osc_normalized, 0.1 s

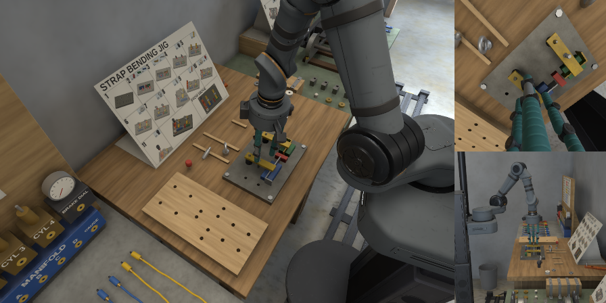R 412 -45 84, 3 -1 -100, -21 -98 0, 43. Base. Camera 298 487 741, 25 -58 -77, -93 -37 -2

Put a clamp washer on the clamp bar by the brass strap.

[0.015, -0.104, 0.024, 0.002, 0.006, 0.000, 0.42, 0.000, 0.000, 0.000]
